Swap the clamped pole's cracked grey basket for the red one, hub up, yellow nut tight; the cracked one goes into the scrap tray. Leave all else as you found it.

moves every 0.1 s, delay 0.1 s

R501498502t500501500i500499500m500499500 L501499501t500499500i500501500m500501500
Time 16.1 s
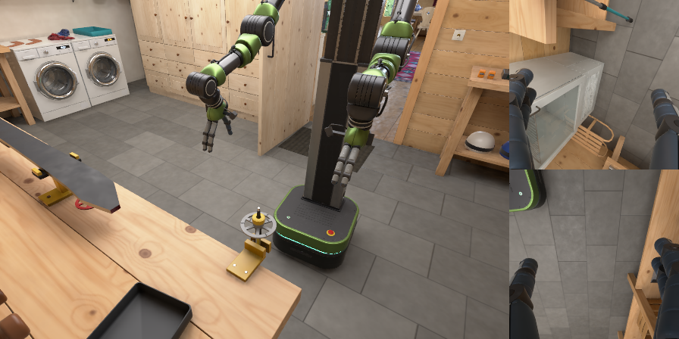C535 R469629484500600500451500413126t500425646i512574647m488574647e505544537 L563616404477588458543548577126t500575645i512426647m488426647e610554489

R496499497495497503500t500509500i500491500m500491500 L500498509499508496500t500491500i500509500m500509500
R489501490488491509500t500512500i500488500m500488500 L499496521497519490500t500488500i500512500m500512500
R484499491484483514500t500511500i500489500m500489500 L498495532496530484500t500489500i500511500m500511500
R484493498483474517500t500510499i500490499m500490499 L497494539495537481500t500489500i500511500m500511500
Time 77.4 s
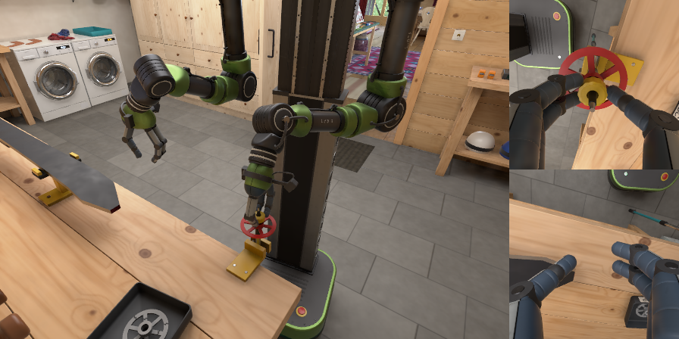C535 R426607419500600500597500474040t500471646i512528647m488528646e488577484 L505625375500600500458500409026t500522645i512479647m488479646e588578432

Lt500508500i500491500m500492500
L501499500t500516500i500484500m500487500
Lt500522501i500481501m500476500
Lt500526500i500477501m500473500
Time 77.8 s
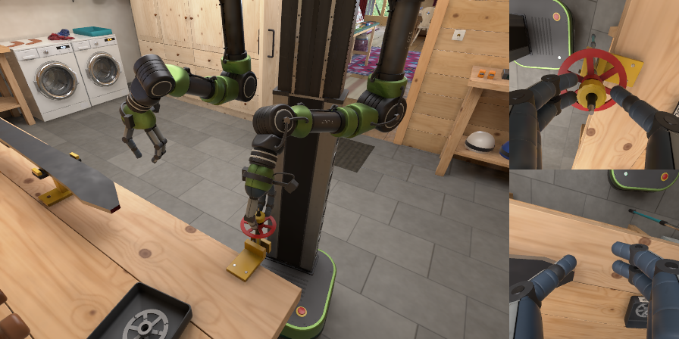C535 R426607419500600500597500474040t500471646i512528647m488528646e488577484 L505625374500600500458500409041t500530645i512471647m488472646e588578432

Lt500526500i500473500m500472500
Lt500527500i500470499m500472500
Lt500519501i500476499m500478500
hold
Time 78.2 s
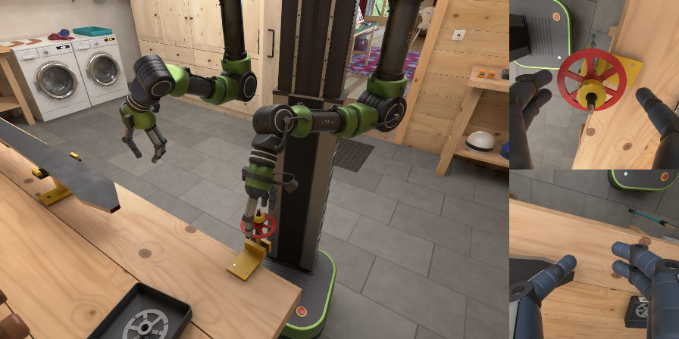C535 R426607419500600500597500474040t500471646i512528647m488528646e488577484 L505625374500600500458500409104t500561646i512441648m488439647e588578432

Lt500506499i500494499
hold
L506499513
L515499534
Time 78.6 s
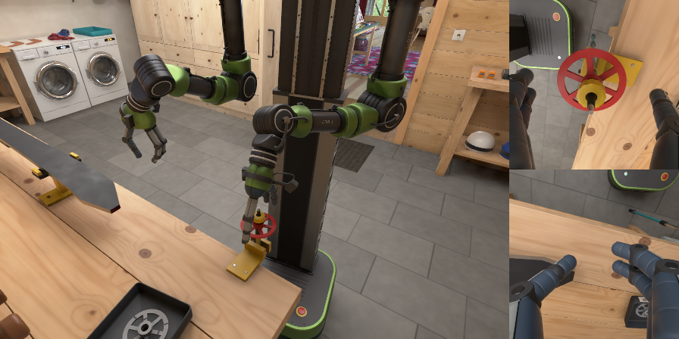C535 R426607419500600500597500474040t500471646i512528647m488528646e488577484 L505625375500600500458500409126t500574646i512426646m488426647e588578432

L517499547
L510500546
L501499536
L497500528
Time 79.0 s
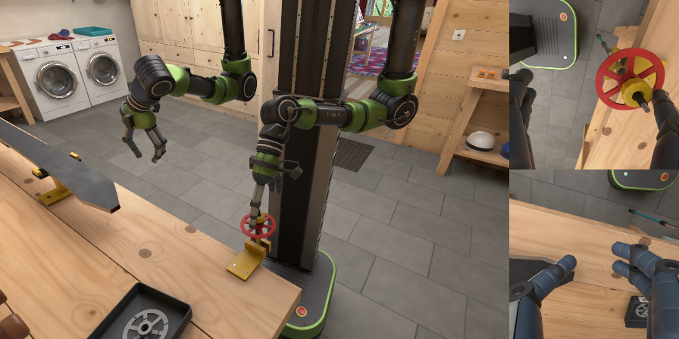C535 R426607419500600500597500474040t500471646i512528647m488528646e488577484 L509624388499600499458499409126t500576645i512426646m488426647e596577434

L501500525
L508501524t500493504
L518501520t500492504
L526501513501499499500t500491505
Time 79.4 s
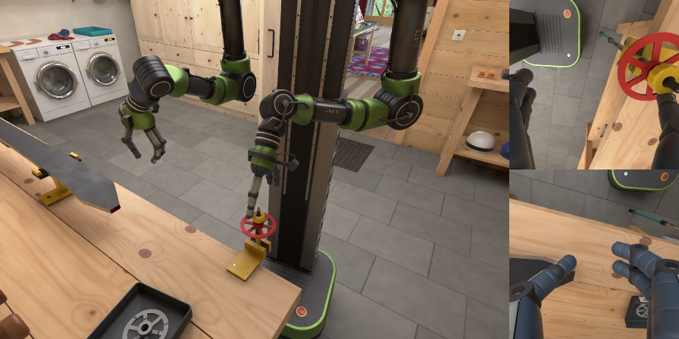C535 R425608419500600500597500474040t500471646i512528647m488528646e488577484 L508624396499600499457499410126t500579644i512426646m488426647e601576433

L529501502t500491504
R503499500 L529502490
L520501481t500499500
L509500477t500503498
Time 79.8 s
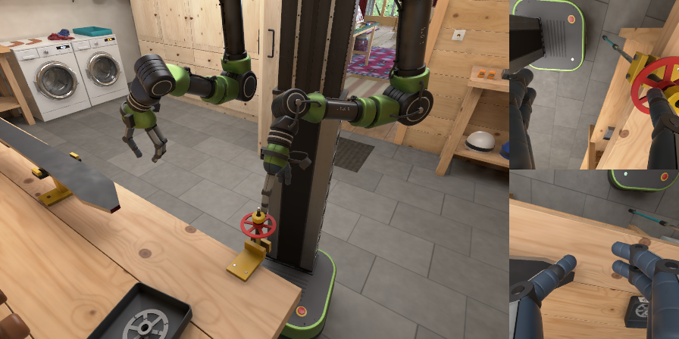C535 R426607419500600500597500474040t500471646i512528647m488528646e488577484 L517625395500600500457500410126t500571648i512426646m488426647e607575436

L499500478t500504498
L490500480t500504498
L484500486t500504499
L479499492
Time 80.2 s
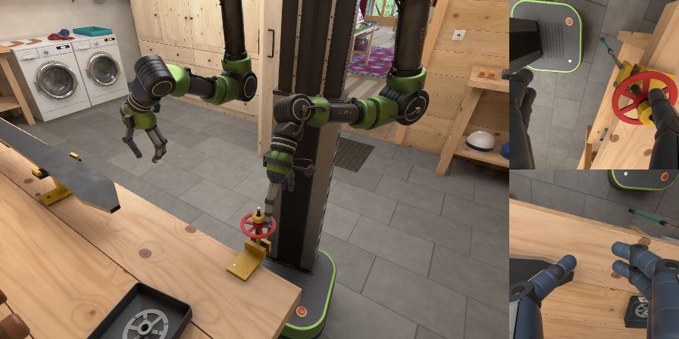C535 R426607419500600500597500474040t500471646i512528647m488528646e488577484 L516625388500600500459500409126t500573646i512426646m488426647e602576437

L476499501t500504498
L476499509
L482500517
L490500523t500496502
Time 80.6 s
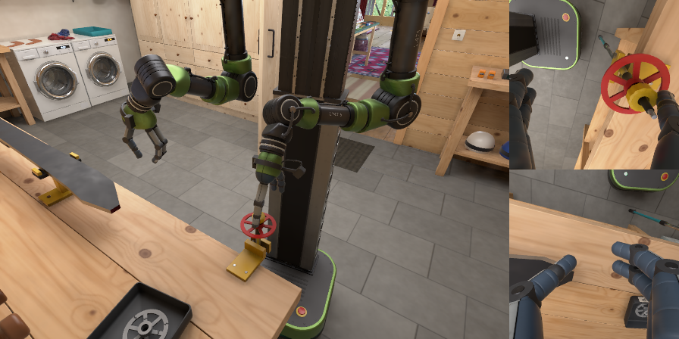C535 R426607419500600500597500474040t500471646i512528647m488528646e488577484 L510625388500600500459500409126t500580643i512426646m488426647e598577435

L499500526t500495503
L508500525t500493504
L518501520t500491505
L525501513t500489505
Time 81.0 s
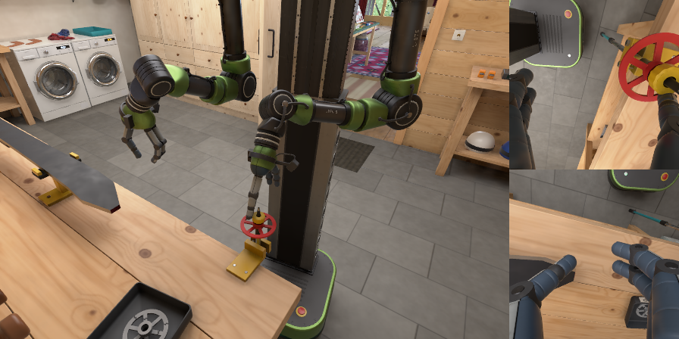C535 R425608419500600500597500474040t500471646i512528647m488528646e488577484 L508624395500600500457499410126t500581643i512426646m488426647e599577433

L529501503t500490504
L530502491t500492503
L523502482
L511500477t500503499
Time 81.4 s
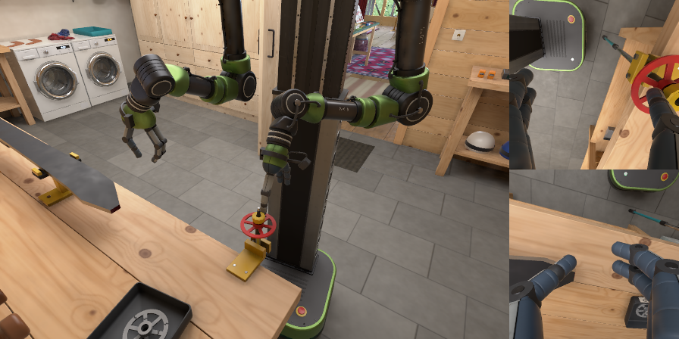C535 R426607419500600500597500474040t500471646i512528647m488528646e488577484 L516625396500600500457500410126t500570648i512426646m488426647e606575435

L499500478t500505498
L490500480
L483500486t500504498
L479499492t500504498
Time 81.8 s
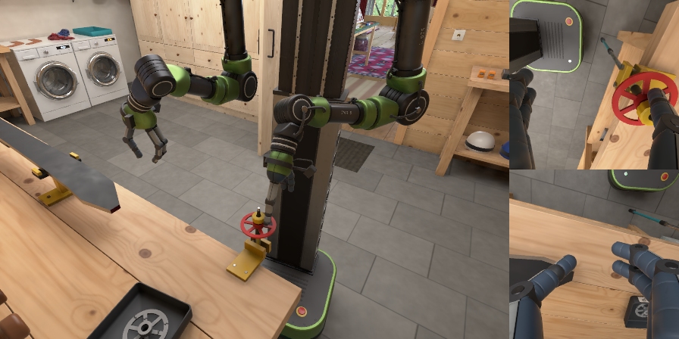C535 R426607419500600500597500474040t500471646i512528647m488528646e488577484 L516625388500600500459500409126t500572647i512426646m488426647e602576437

L476499501t500504498
L476499510t500502499
L481499518
L489499524t500497501
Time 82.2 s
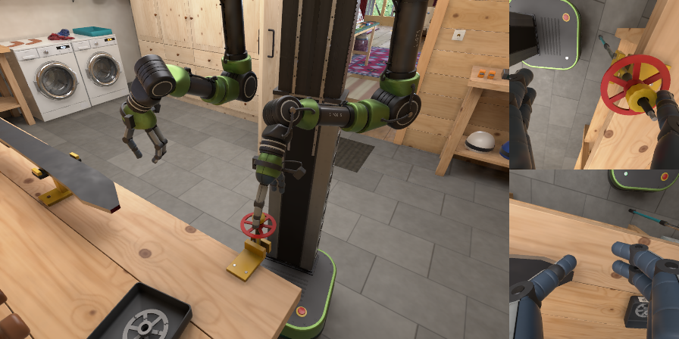C535 R426607418500600500597500474040t500471646i512528647m488528646e488577484 L510625388500600500459500409126t500580643i512426646m488426647e598577435

L499500526t500495502
L509500525t500493503
L518501520t500492504
L526501513t500491505
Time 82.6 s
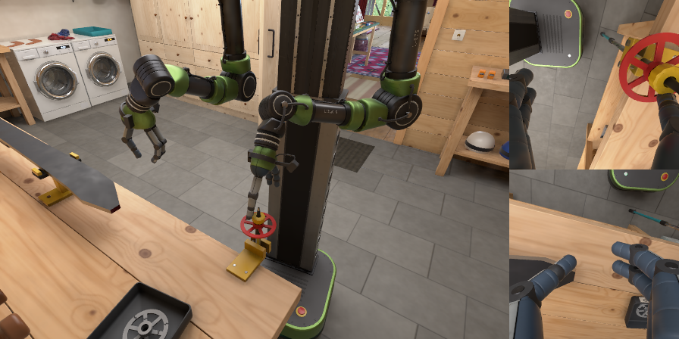C535 R425608419500600500597500474040t500471646i512528647m488528646e488577484 L508625395500600500457500410126t500580643i512426646m488426647e599577433

L529501502t500491504
L530502491t500493503
L521501482t500499500
L510500478t500503499
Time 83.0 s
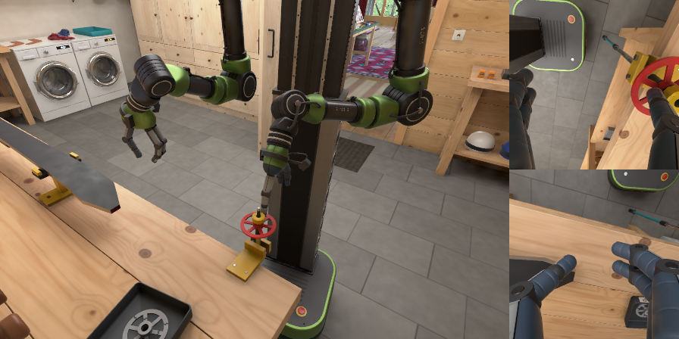C535 R426607419500600500597500474040t500471646i512528647m488528646e488577484 L516625396500600500457500410126t500570648i512426646m488426647e606575435

L499500478t500505498
L490500480
L488499486t500504498
L490499492
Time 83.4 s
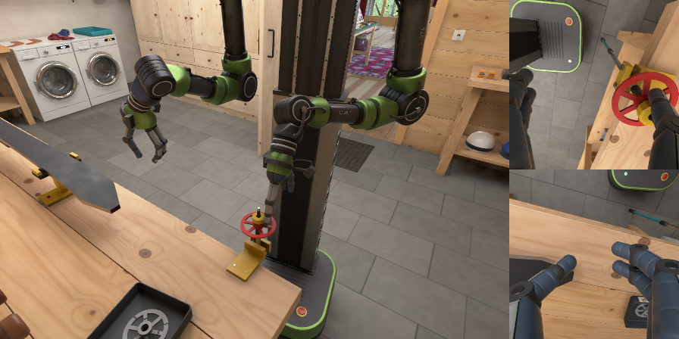C535 R426607419500600500597500474040t500471646i512528647m488528646e488577484 L516625388500600500459500409126t500573647i512426646m488426647e603576437

Lt500504498
hold
hold
hold
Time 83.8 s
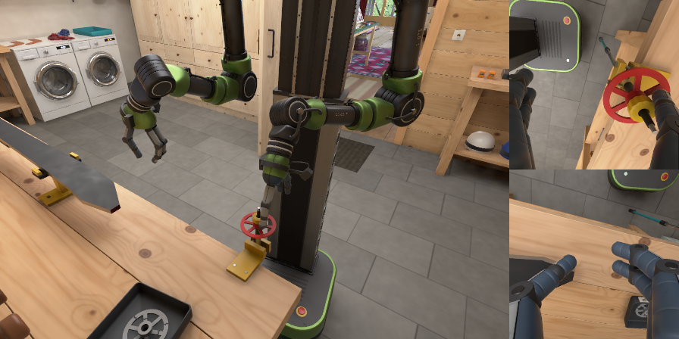C535 R426607419500600500597500474040t500471646i512528647m488528646e488577484 L515625387500600500459500409126t500577645i512426646m488426647e601576437

L492499502
L485499503
L480499508t500499501
L482500514t500497501
L487500520t500496502
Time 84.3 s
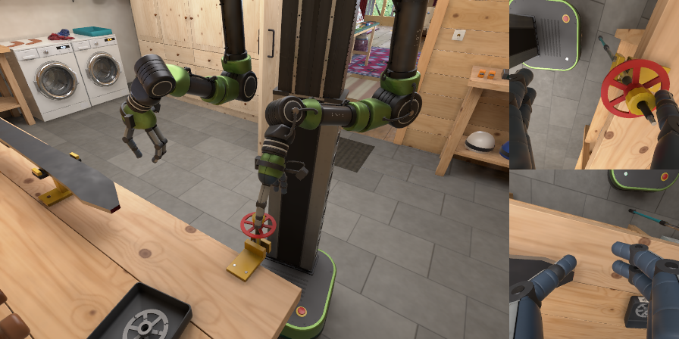C535 R426607419500600500597500474040t500471646i512528647m488528646e488577484 L510625388500600500459500409126t500580643i512426646m488426647e597577434

L495501524t500494503
L504501525t500493504
L513501524t500491504
L522501518t500489505
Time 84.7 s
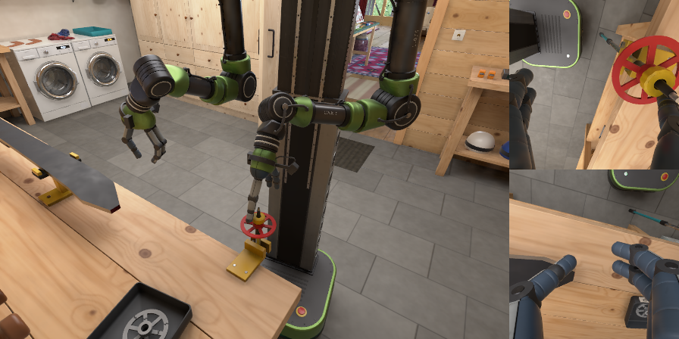C535 R426608419500600500597500474040t500471646i512528647m488528646e488577484 L507625393500600499458499409126t500581643i512426646m488426647e598577433

L529501509t500489504
L530501497t500492503
L526501486
L514500480t500503499
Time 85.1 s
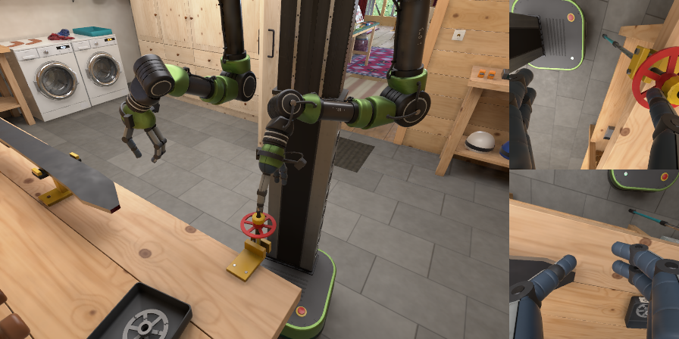C535 R426607419500600500597500474040t500471646i512528647m488528646e488577484 L514625397500600500457500410126t500570648i512426646m488426647e606575435

L504500478t500505498
L494500479t500505498
L487500483t500504498
L480499489t500505498
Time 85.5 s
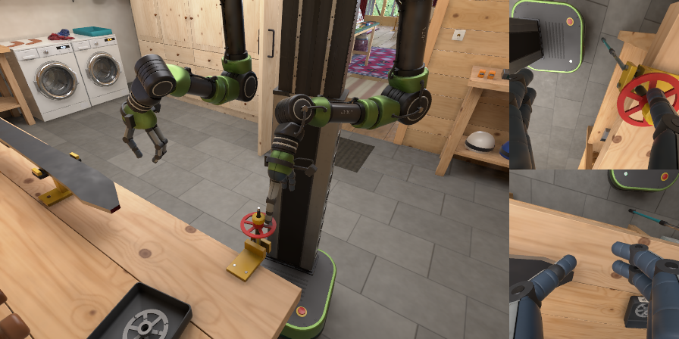C535 R426607419500600500597500474040t500471646i512528647m488528646e488577484 L518626390500600500458500409126t500571647i512426646m488426647e605575438

L477499496t500506498
L475499505t500505498
L479500514
L486500521t500498501
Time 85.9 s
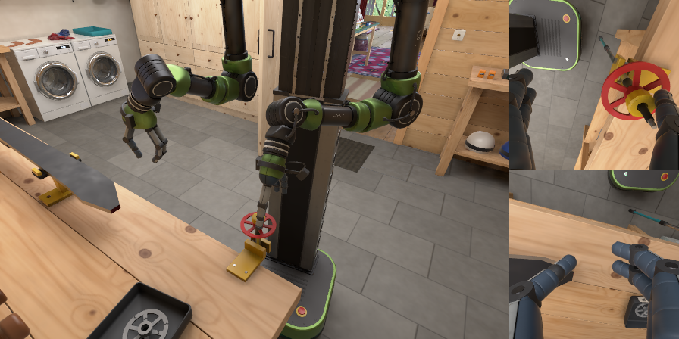C535 R426607419500600500597500474040t500471646i512528647m488528646e488577484 L512626387500600500459500409126t500579644i512426646m488426647e598577435

L495500525t500496502
L504500525t500494503
L513500522t500492504
L522501516t500490504
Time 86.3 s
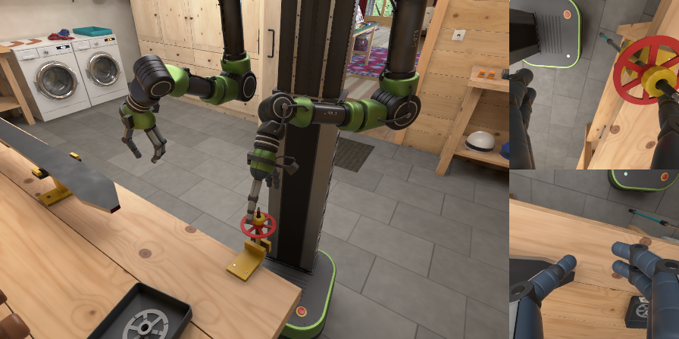C535 R426608419500600500597500474040t500471646i512528647m488528646e488577484 L507625393500600500458500409126t500582642i512426646m488426647e598577433

L528501508t500490504
L530502497t500492503
L528502486t500495502
L516500480t500501500
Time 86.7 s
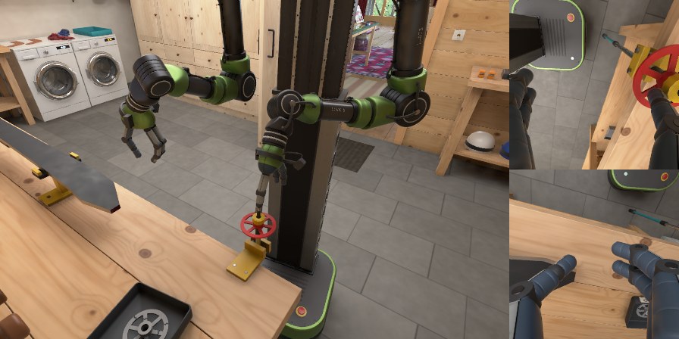C535 R426607419500600500597500474040t500471646i512528647m488528646e488577484 L515626397500600500457500410126t500571647i512426646m488426647e607575436

L505500478t500503499
L494500479t500505498
L486500483
L480499489
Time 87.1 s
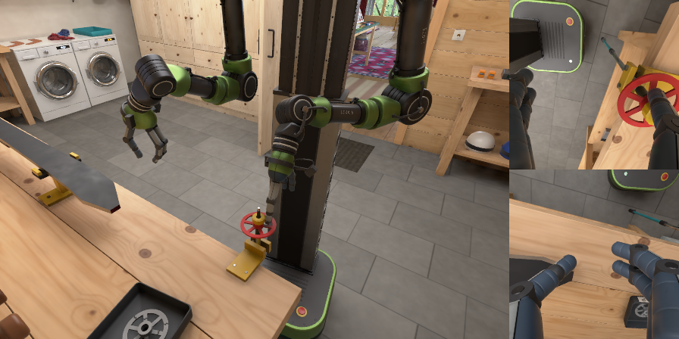C535 R426607419500600500597500474040t500471646i512528647m488528646e488577484 L517626389500600500458500409126t500572647i512426646m488426647e603575437

L477499496t500504498
L475499505
L478500514
L485500521
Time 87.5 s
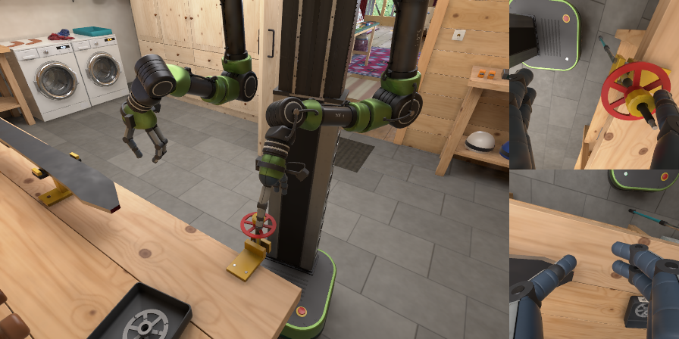C535 R426607419500600500597500474040t500471646i512528647m488528646e488577484 L512626387500600500459500409126t500578644i512426646m488426647e598577435

L494500526t500496502
L504500527t500495503
L513500526t500493504
L523501519t500492504
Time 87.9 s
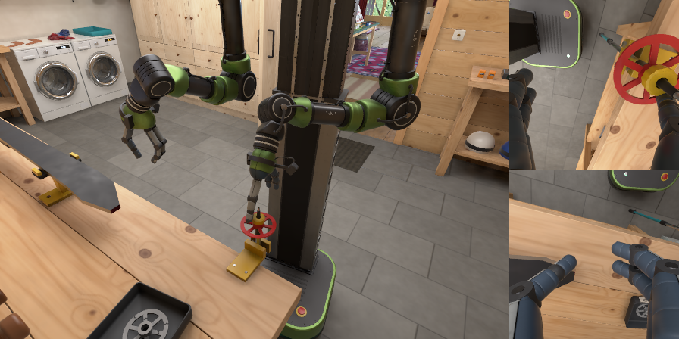C535 R426608419500600500597500474040t500471646i512528647m488528646e488577484 L507626394500600500458500409126t500580643i512426646m488426647e598577433

L530501511t500491504
L532501497
L527500486t500499500
L515500477t500502499
